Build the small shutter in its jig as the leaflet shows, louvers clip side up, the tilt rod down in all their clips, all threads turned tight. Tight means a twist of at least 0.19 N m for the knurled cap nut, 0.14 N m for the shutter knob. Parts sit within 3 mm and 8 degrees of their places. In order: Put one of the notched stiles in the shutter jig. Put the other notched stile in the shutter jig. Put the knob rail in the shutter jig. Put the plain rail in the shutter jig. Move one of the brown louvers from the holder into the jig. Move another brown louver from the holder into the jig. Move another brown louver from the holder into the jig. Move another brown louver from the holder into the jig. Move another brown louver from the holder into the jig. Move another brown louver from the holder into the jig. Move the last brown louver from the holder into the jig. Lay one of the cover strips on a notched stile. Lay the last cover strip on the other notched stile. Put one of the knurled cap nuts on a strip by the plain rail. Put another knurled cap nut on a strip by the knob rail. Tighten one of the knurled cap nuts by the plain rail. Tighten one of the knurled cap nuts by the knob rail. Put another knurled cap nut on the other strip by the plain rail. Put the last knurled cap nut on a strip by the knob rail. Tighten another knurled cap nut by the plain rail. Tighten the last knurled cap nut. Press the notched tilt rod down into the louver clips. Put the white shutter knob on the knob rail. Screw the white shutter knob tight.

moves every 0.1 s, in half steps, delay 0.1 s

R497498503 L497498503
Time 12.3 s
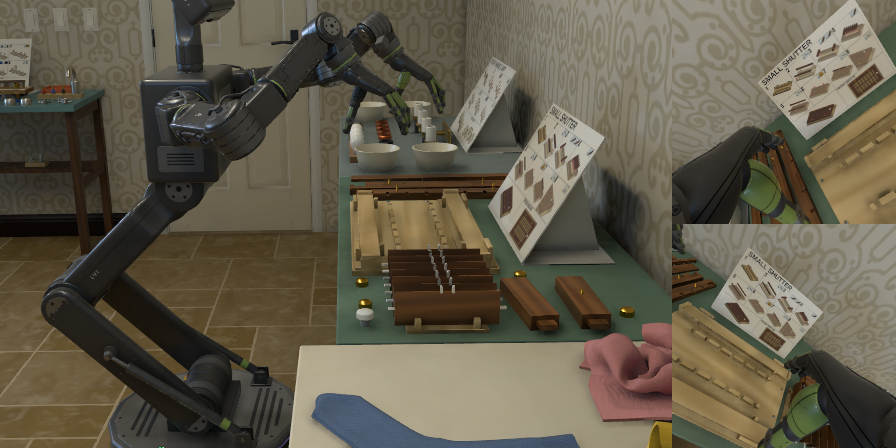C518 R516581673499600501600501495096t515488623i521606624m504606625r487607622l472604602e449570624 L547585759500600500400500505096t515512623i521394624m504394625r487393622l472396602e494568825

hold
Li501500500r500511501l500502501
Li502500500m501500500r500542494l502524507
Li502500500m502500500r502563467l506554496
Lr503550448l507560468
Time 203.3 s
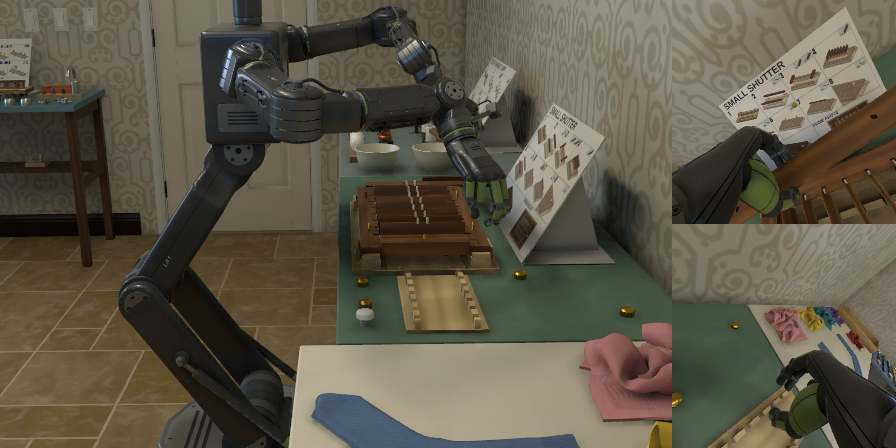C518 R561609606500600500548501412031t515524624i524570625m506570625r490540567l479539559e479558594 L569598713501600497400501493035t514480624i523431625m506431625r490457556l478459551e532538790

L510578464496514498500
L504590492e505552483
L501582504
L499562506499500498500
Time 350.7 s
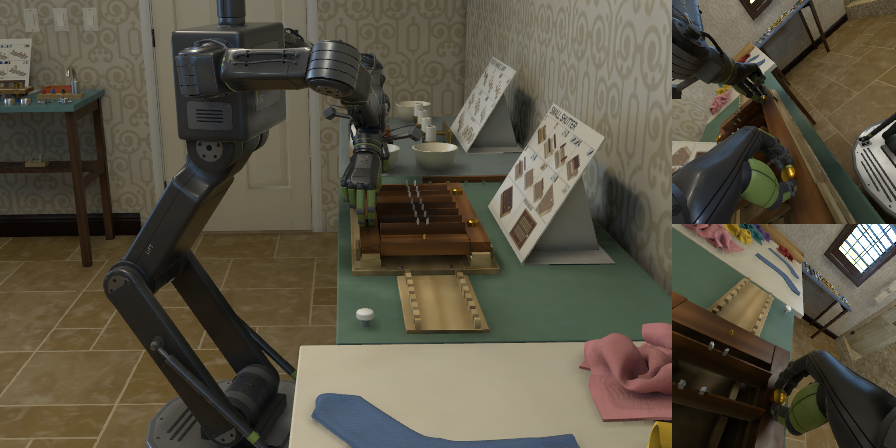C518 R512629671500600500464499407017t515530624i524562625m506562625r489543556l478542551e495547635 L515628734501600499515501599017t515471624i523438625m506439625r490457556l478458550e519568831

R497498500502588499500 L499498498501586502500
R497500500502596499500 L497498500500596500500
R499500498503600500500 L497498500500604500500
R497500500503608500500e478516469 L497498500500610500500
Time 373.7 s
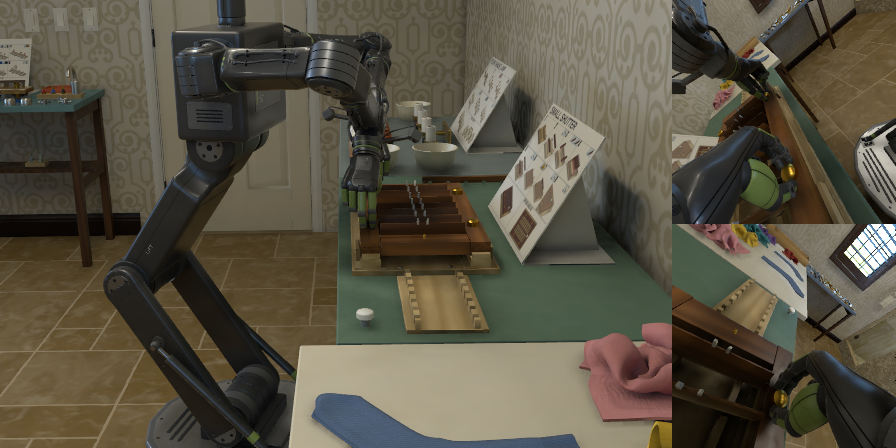C518 R512630670499600500480500402020t515526624i524561625m506562625r490540566l479539560e494545635 L515629733501600499498501600018t515471624i524437625m506438625r490460565l478461559e522557829

Rt501515497i499495498m500493498r500500497l500500497 Li499507498m500505498r500500497l501499497
Rt501516496i499493498m500492497 Lr500500497
R497498500500512500500i499493498m500492497r500500497l501500497 L497498500500514500500r500500497l500500498
R497498500500536500500t501515496i499493498m500492497r500500497l501501497 L497500500500538500500r500500497l500500498e516462482
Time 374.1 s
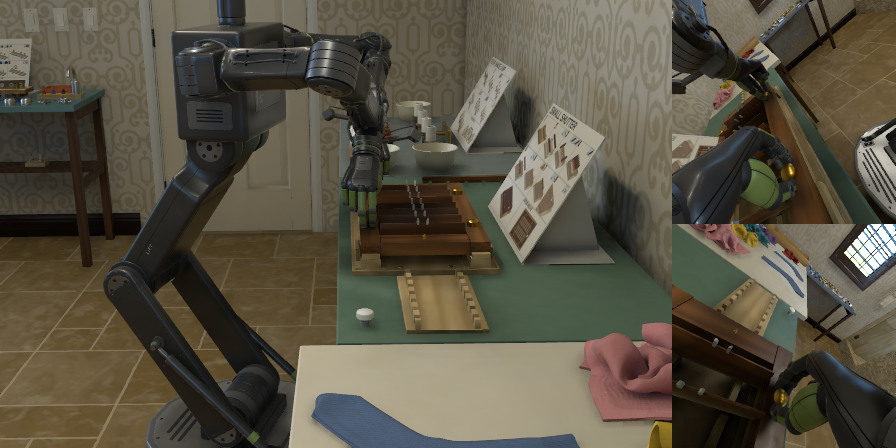C518 R512630670499600500476500403017t515528624i524560625m506561625r491540563l479539556e494545635 L515629734501600498502502600018t515470624i524437625m506438625r490460560l479460555e523556829

R498498501500554500500t501516496 L497500500501554502500
R497498503500560500500t502516495m499491496r500500497l500500498 L499498498500558500500r500499498l500499498e517488473
R497498503500568500500t503516495i499493498r499500497l500500498 L497498500500566500500t501488497r500499498l500499498e507542484
R498498501500576500500t503517495m499490496 L496498501500578500500t500486496i498508498m500506498
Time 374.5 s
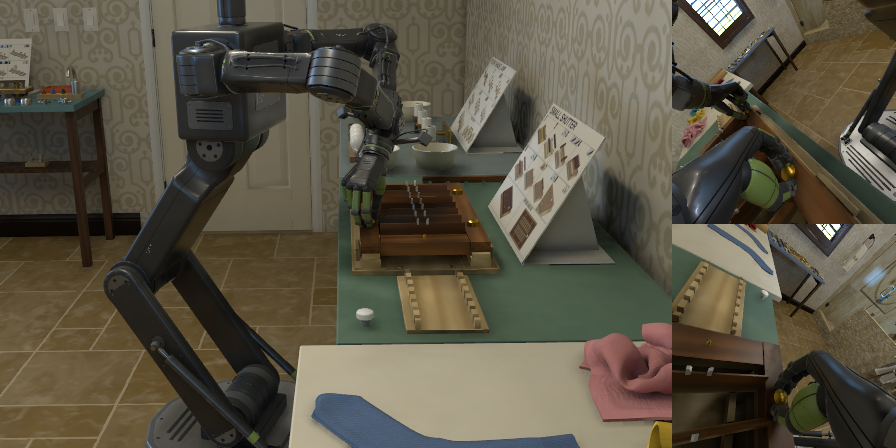C518 R512630671499600500436499423016t515529624i524561625m506561625r490540559l479539553e494549635 L515629733500600499545501590018t515470624i524437625m506439625r490459558l479459552e526554824

R498498501500584500500i498492497r500501498l500501498 L496498501500586500500t500484495i498509497r499499499l500499499
R499498498502596499500 L496498498500596500500t500487496i499508498l500499499
R499498498502606499500 L496498498500608500500t500490497i499507498m500505498r500499499
R497498500502610499500r499501499l500501499 L496498498500614500500t501489497r500498499
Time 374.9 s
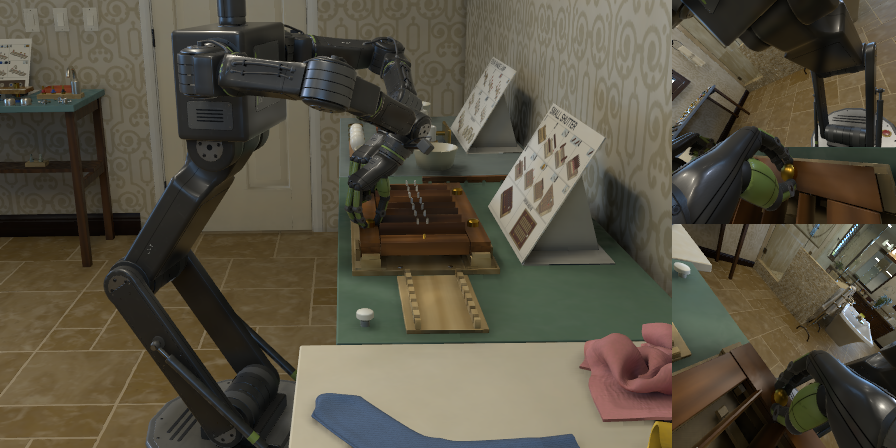C518 R512630671498600501401498485016t515529624i523561625m506561626r491541557l479540552e490553629 L514629734500600499593501537018t514470624i524438625m506438625r490458556l478458551e532560810

R497498500502610499500e454508449 L496498498500612500500t501487497i499507498m500506498e527502396
R499498498502612499500 L496498501500612500500t501484496i499508498
R499498498500612500500r500502499l500501500 L496498501502614499500t501483495m499506497e514482399
R497498500500612500500 L497498500502614499500e508472401
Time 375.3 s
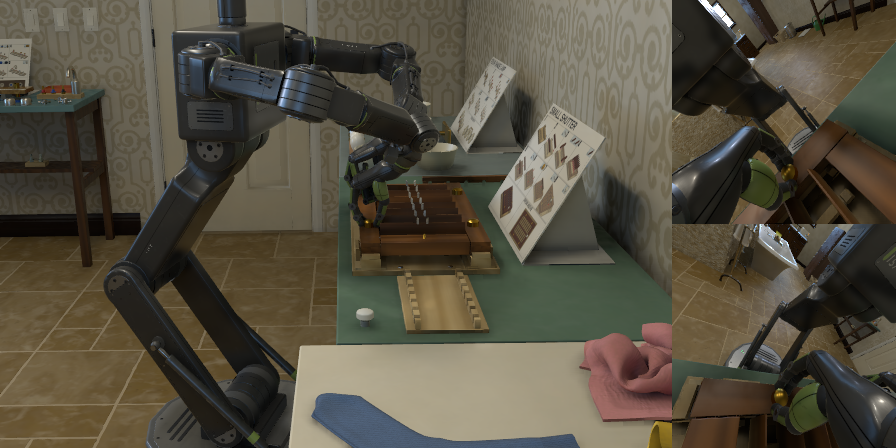C518 R512630671498600502423497564016t515529624i523561625m506561626r490542556l478542551e478555617 L514629733499600500589501454017t515471624i524438625m506439625r490457556l478458551e537559788

R497498500500612497500 L498498501502612499500
R500498500500612497500 L497498503500612497500e496484428
R500498500502604499500 L498498504500606497500
R498498501502566499500 L500498503500566500500
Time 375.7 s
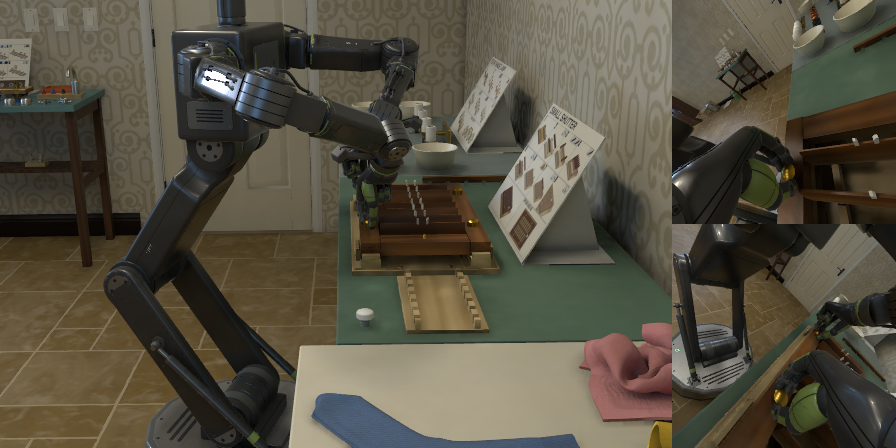C518 R512630671499600502487498599016t515530624i523561625m506561626r490543556l478542551e465554608 L514629733500600501535501406017t515470624i524438626m506439625r490457556l478458551e537556776

L500498503500524500500
hold
hold
hold
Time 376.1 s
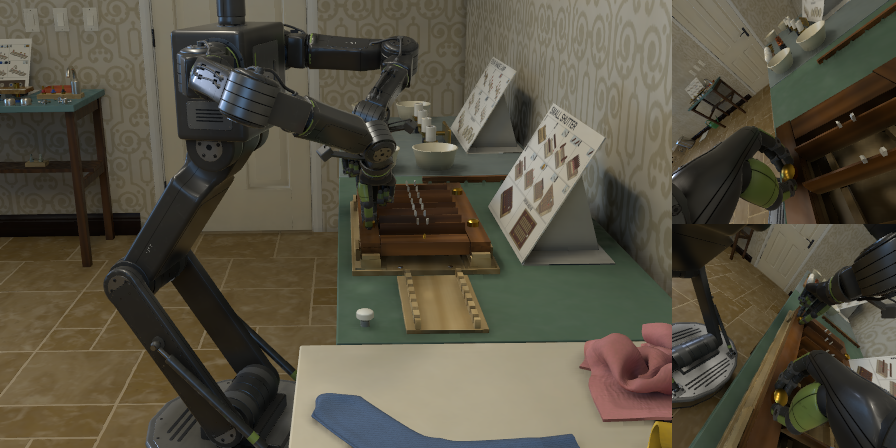C518 R512630671499600503506497600016t515529624i523561625m506561626r490543556l478542551e458553605 L514629733499600502516502401017t515470624i524438626m506439624r490457556l478458551e536555771

R498496501499494498500t502512497i499493498m500492496 L500498503499494498500t500488497i499507498m500504499
R498494501499484498500t501504499i500498499m500497499 L500496503499484498500t500496499i500502499m500501499
R498490501500456500500t500499500i500501500m500501500 L500490503499456498500t500501500i500499500m500499500e502502519
R498486501500426500500t499497500i500503500m500503500 L498486501500426500500t501503500i500496500m500497500e504502537
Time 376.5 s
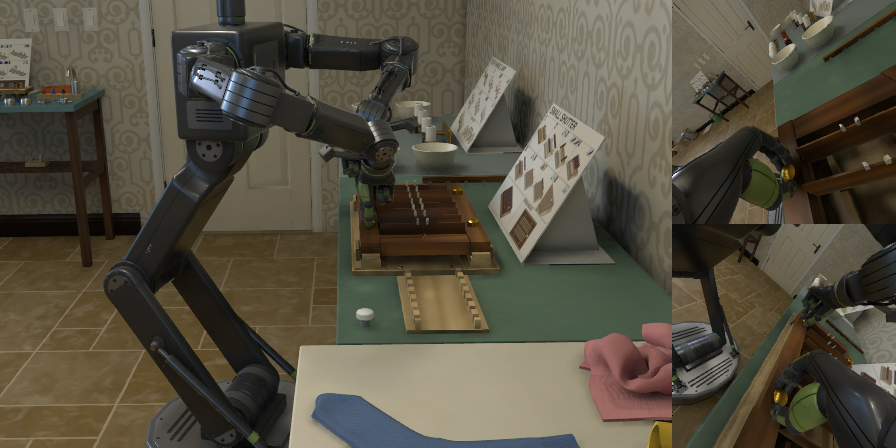C518 R512629670500600502490498599019t516529624i524563625m506563626r490543556l478542551e461553606 L514628733500600501532501405019t514471624i525437626m506438625r490457556l478458551e537555774

R498486501500402500500t499496500i500503500m500503500 L500488503500402500500t501504500i500496500m500497500e504508553
R497492503497390500500 L500494503500390500500e502510570
R498496504497386500500t500499500m500501500 L500496503498388501500t500501500i499498500m500497500r500502504l500502504
R498496504498386501500i500501500m500503499r500498504l501498503 L500498503497386500500r500501503l500501503e492510596
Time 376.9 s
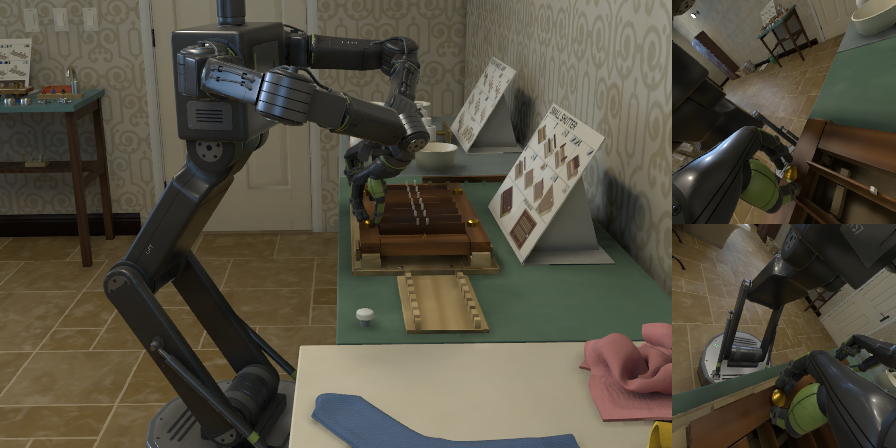C518 R512627670499600502429498571025t515525624i524566625m506566626r490543556l478542551e473554613 L514627733500600501585501447026t515475624i525433626m506435625r490457556l478458551e537556784

R497498503498386501500i500501500m500502499r500499503l500499503e569494563 L497500503499384498500r500502506l501502506
R498498501497384500500i500501500r500498506l500499504 L497498503500384500500m501499500r500500504l500500503
R498498501497384500500i500501500r500500504l500499502 L498498501497386500500r500500504l500500503e470496603
R497500500497386500500r500500504l500500502 L498500501499388498500r500500502l500500502
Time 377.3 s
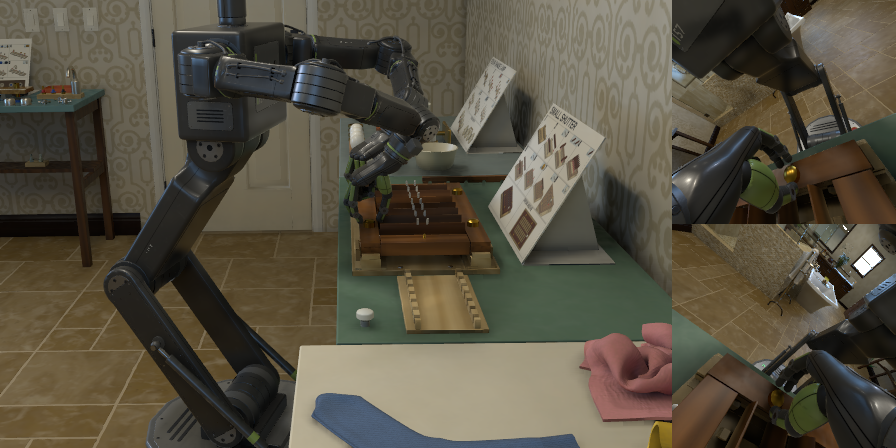C518 R512627671498600502400499491026t515525624i524567625m506568625r490541561l478541555e488553626 L514627733499600500595501531027t515474624i524432626m506433625r490459562l478460557e534558805

R497500500497398500500r500500502l501498503 L498498501499398498500r500500502
R497502500499410498500r500500502l501499504e518480526 L498500501497412500500e473474555
R497504500499420498500r500500502 L497502500499420498500r500500502l501500501
R499506498499428498500r500500502 L497504500499428498500r500501501
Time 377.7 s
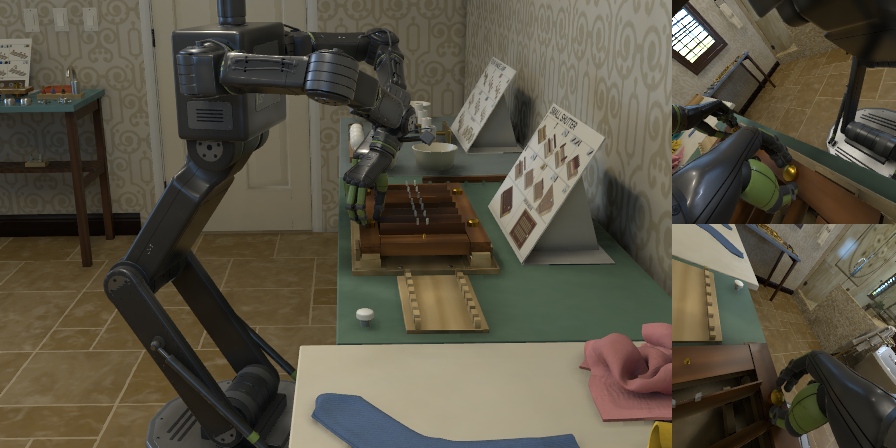C518 R512628671499600500433499426027t515526624i524567625m506568625r490541564l479539559e493549633 L515627734500600500550500587027t515474624i524432626m507433625r490459565l478460558e527554822

R499506498500436500500r500499501e502496506 L496506498498436501500r500501501e478524533
R497506500500438500500 L495506497498436501500e472562535
R497504500500454500500 L496504498500452500500
R498500501499480498500 L500498500499478498500
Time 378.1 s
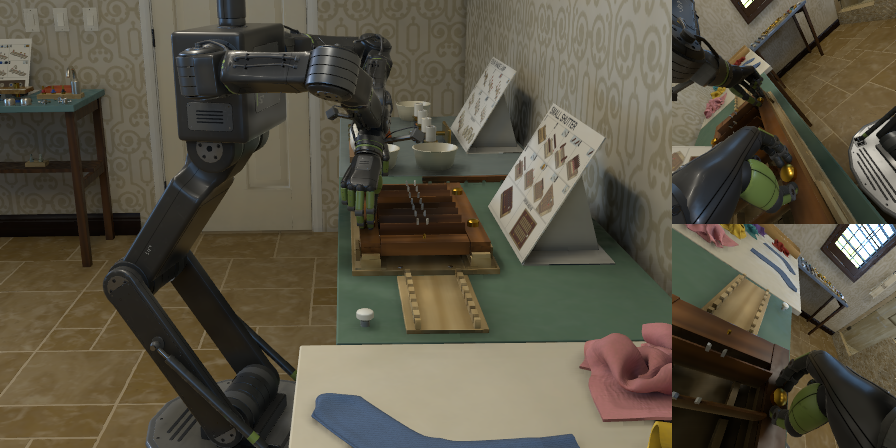C518 R512630671499600500476500403027t515526624i524567625m506568625r490540566l479539559e494547635 L514629733500600499503501600027t515474624i524432626m507433625r490460566l479460559e522558829

hold
R499498498500500500500
hold
Rt500501500i500499500m500499500 Lt500499500i500502500
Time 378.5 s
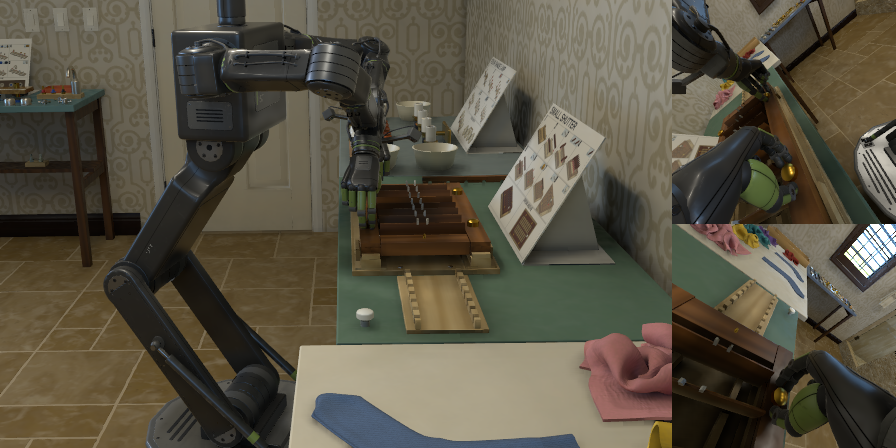C518 R512630671499600500481500402027t515526624i524567625m506568625r490540566l479539559e494546635 L515629734500600498498502600027t515474624i524432626m507433625r490460566l479460559e521560831

Rt500505500i500495500m500495500 Lt500495500i500506500m500504500
hold
Rt500505500i500495500m500495500 Lt500495500i500506500m500504500
Rt500501500i500499500m500499500 Lt500501500i500501499m500504500
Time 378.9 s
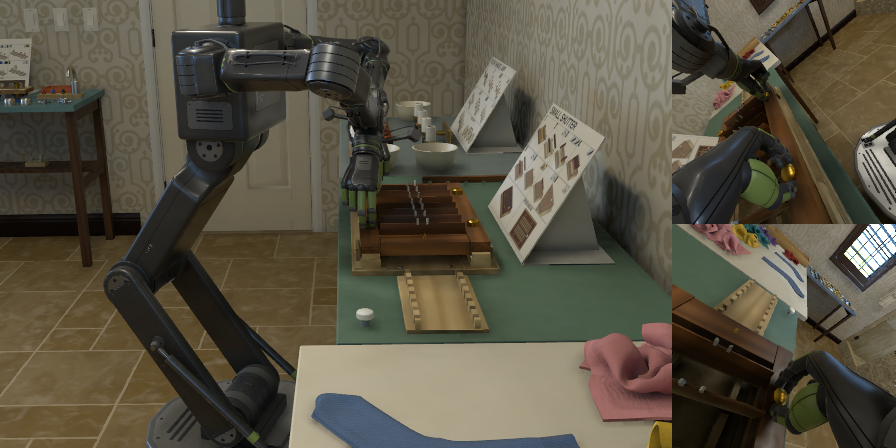C518 R512630671500600500480500402020t515528625i524563626m506563626r490540566l479539559e494546635 L515629734500600498498502600020t515471625i524437626m507436625r490460566l479460559e521560831

Rt500507498i499497499m500497498r500500499l500500499 Lm500505500
Rt501514496i499494498m500494497r500500497l500500497 Lt501494499i499505499m500501500
Rt502518494i498492497m500492496l501500497 Lt501487496i499508498m499502498r500500497l500500498
Rm500493497r500500497 Lt502485496i499509498m499503498
R497498500500518500500i499492498m500492497r500500497l501501498 L497500500502518499500m500504498r500500497l501500497
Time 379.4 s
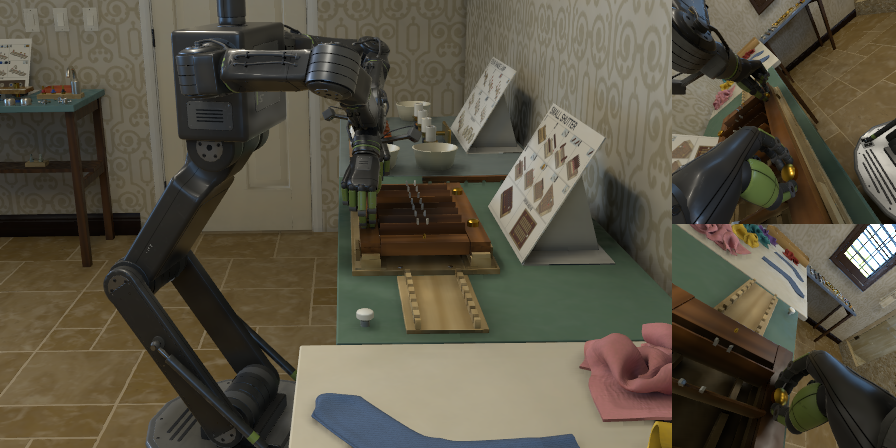C518 R512630671499600500480500402017t515530624i524562625m506563625r490540563l479539557e494546635 L515629734500600498498502600019t515471624i524437626m506437625r490460565l479460559e521560831

R499498498500544500500l500500498 L497500500502544499500t502488497r500500497
R499498498500560500500i499491497r500500497l500500498 L497500500500558500500i498509497r500500497l501500498
R499498498500566500500l500500498 L497500500500564500500t502487496i498510497m500505498r500500497l500500498
R499498498502570499500r500501497l500501498 L497498500500572500500t502485496i498511497r500500497l500500498e525496457
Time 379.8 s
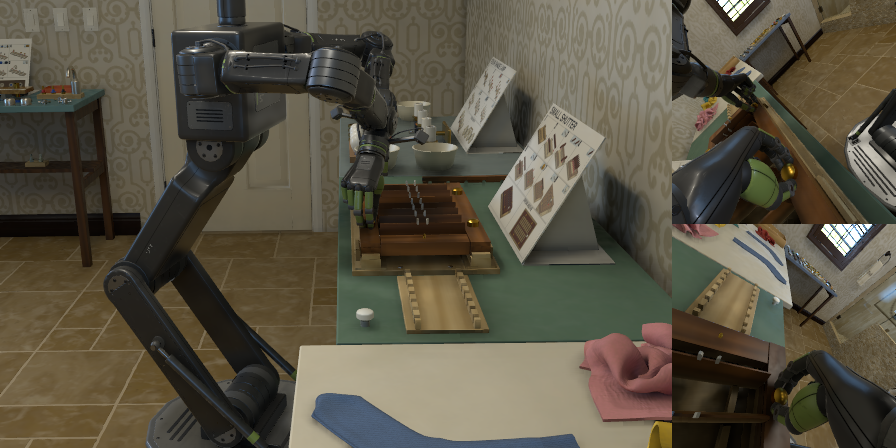C518 R512630671499600500454499411017t515530624i524562625m507563625r490540560l479539554e494549635 L515629734500600499525501597018t514470624i524437626m506438625r490460561l479460556e524556827

R499498498502574499500 L497498500501576502500t502483495m499506498l500500498
R497498500500582500500e489510483 L496498498500582500500t502484496r500499498l500499498
R497498500500596500500i498492498m499492497r500501498l500501499 L494500499500596500500t502489497i499510497m500504498r500499498l500499498e532514425
R497498500502606499500 L496498501500608500500t502488497m500503499
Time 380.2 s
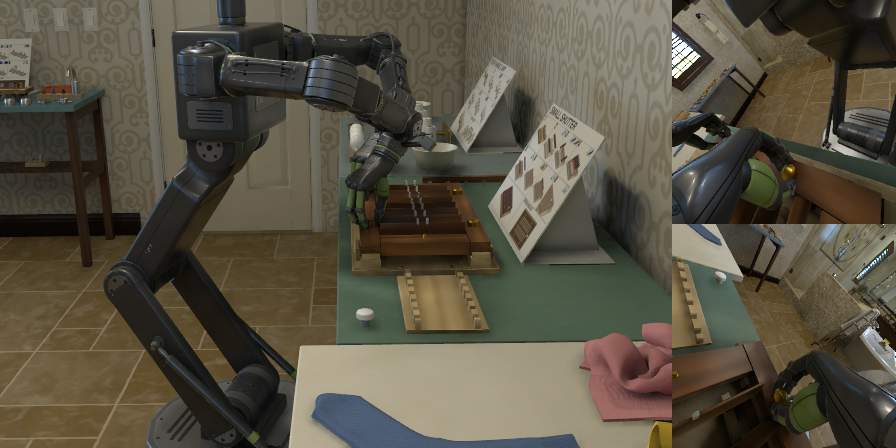C518 R512630671498600500413499451017t515530624i524562625m507563625r490541558l479540552e493552633 L515629733500600499574501568017t514470624i524437626m506439624r490460558l479460553e529557818

R497498497502610499500 L496500498500614500500t502487496r499499499l500499499e531506395
R497498497502612499500r499501499l500501499 L494500499502612499500t502488497
R497498500502612499500 L496498501502612499500t502486496i498509497r499499499e517496397
R497498500502614499500 L497498503502614499500t503484495i498510497m500504498r500498499
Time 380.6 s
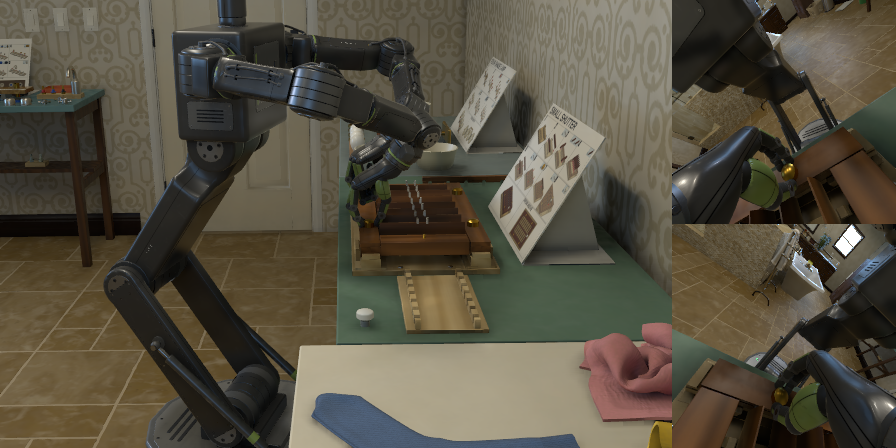C518 R512630671498600501409498541017t515531624i524562625m506563625r490542556l478542551e481555620 L514629733499600500598501481017t514471624i525438626m506439624r490458557l478459551e537558792

R498498501502612499500 L497498503502614499500t503482494e504488412
R498498501502612499500 L498498501502614499500i498511497m500504498
R498498501502612499500 L500498503499612498500e495484430
R498498501502600499500 L500498503499600498500t502483495i497512496
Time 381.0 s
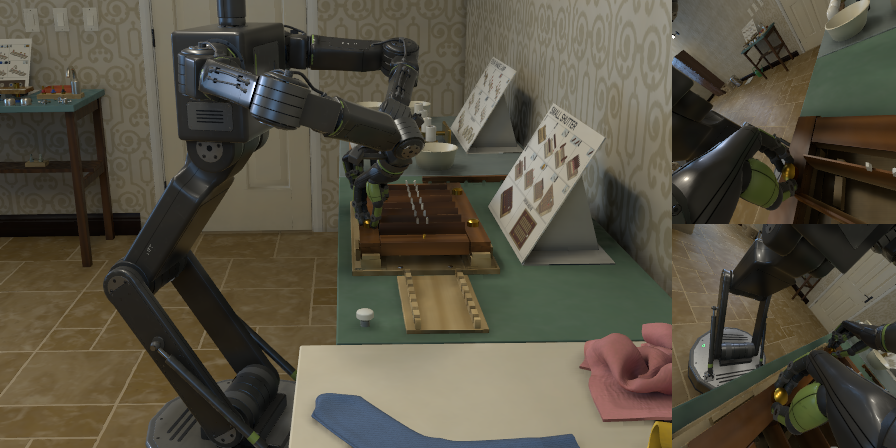C518 R512630671499600502471498596017t515531624i524562625m506563625r490542556l478542551e463555607 L514629733499600501549502413017t515469624i525437626m506439624r490457556l478458551e537555775

R500496503502556499500 L500498503500556497500
Lt501484495
L501498504500502500500t501488497i498510497m500501500
hold
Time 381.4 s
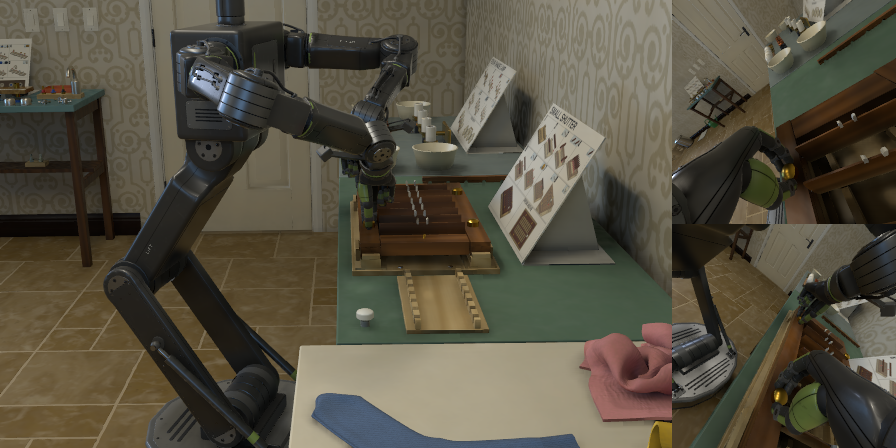C518 R512630670499600503506497600017t515530624i524562626m506562625r490542556l478542551e458554605 L514629733501600502516501401017t515470624i524437626m506439624r490457556l478458551e536554771

L500498503
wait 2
L501498504
R499496506
Lm501502499
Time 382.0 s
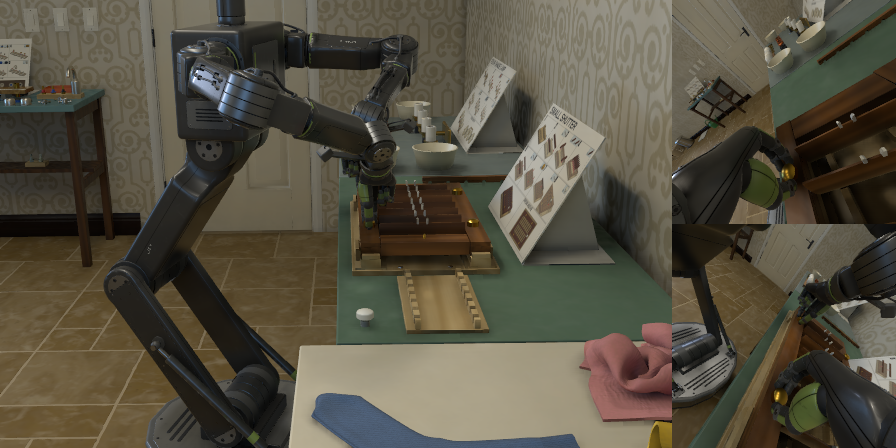C518 R512630671500600503506497600017t516530624i524562626m506562625r490542556l478542551e458554605 L514629734500600502516502401018t514470624i524437626m506439625r490457556l478458551e537554771

hold
L498500504
Rt501515496m500493497r500501500 Li499509497
R500496503499496498500t500507499i499496499m500497499 L500498503500496500500t501494499i499504499m500501500
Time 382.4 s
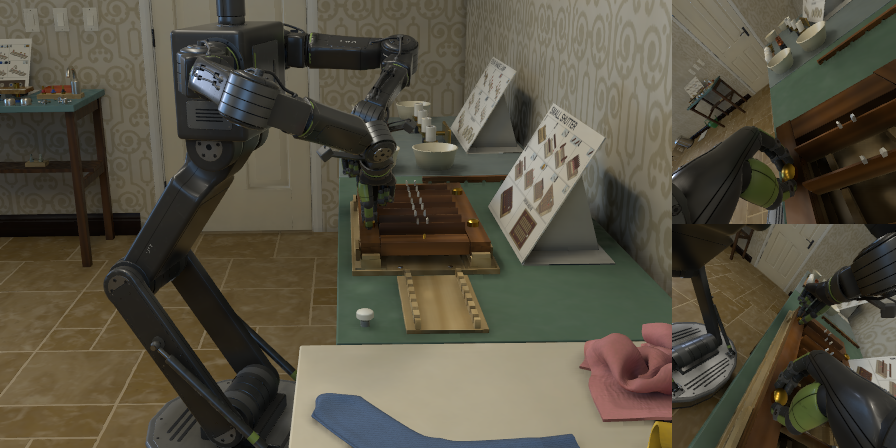C518 R512630671500600503506497600017t516530624i524562625m506562625r490543556l478542551e458554605 L514629734500600502516501401018t514470624i524438626m507439624r490457556l478458551e537554771

R500494503499490498500t500499500i500501500m500501500r500499500 L500496503500490500500t500501500i500499500m500499500
R500490503500466500500t500498500i500503500m500503500r500499500 L500494503499464498500t500502500i500497500m500497500
R500486503500434500500t500497500i500503500m500504500 L500488503499434498500t500504500i500495500m500495500e505500535
R500488503497408500500 L500488503498408501500e504504550
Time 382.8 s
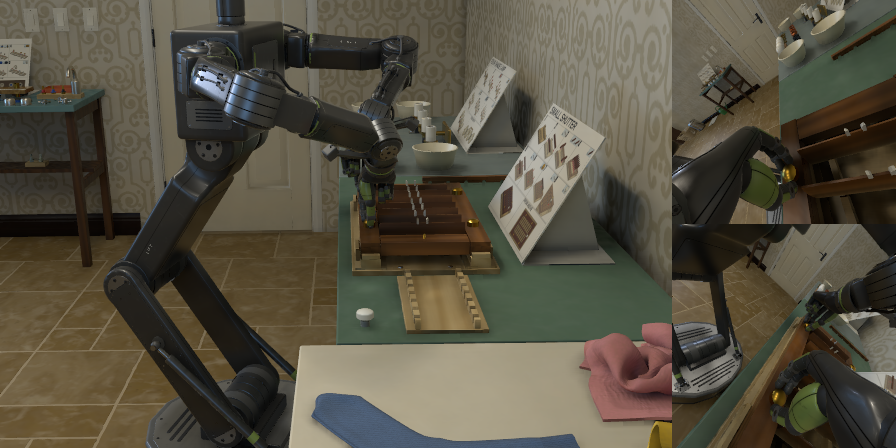C518 R513628671500600503479497598022t516527624i524565626m506565625r490542556l478542551e464554607 L514628734501600501542501409024t514474625i524435626m507436625r490457556l478458551e537555775

R498492501497394500500t500499500i500503500m500502500r500500502l500499501 L500490503498394501500t500501500i500496500m500498500r500501501l500500501e503508564
R498494501498388501500m500501500r500499504l500498504 L500494503500388500500t501500500i500499500r500503503e500510580
R497498503498384501500r500498507l501497504 L498498501500386500500t501499500m500499501r500502506l501502505
R497498503497384500500t499500500r500499506l501499505e574490566 L496498501497386500500r500500505l500501503e488504597
